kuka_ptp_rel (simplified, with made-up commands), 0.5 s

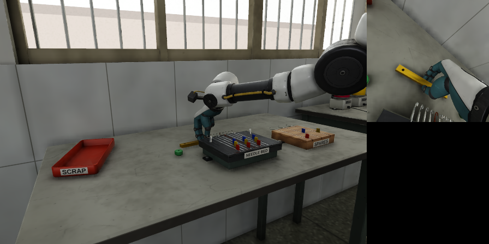R joints 29 15 53 -8 -50 35, 570 -427 15, 0 0 -100, 82 -57 0, 13, tips 15 32 124, 24 59 126, 6 60 125, -10 43 56, -22 42 51. Torso joints 435. Base. Camera 247 289 267, 48 -85 -23, -87 -48 -4

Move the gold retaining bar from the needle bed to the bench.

PTP_REL {A1 0.04, A2 0.00, A3 -0.08, A4 0.01, A5 0.03, A6 -0.01}
GRIP(35.8)
SET_thumb({thumb_x -1.7, thumb_y -24.0, thumb_z 4.3})
SET_index({index_x 1.4, index_y 20.2, index_z 2.6})
SET_middle({middle_x 0.3, middle_y 17.0, middle_z 2.2})
SET_ring({ring_x 0.1, ring_y -1.8, ring_z 4.4})
SET_little({little_x 0.1, little_y -1.0, little_z 3.5})
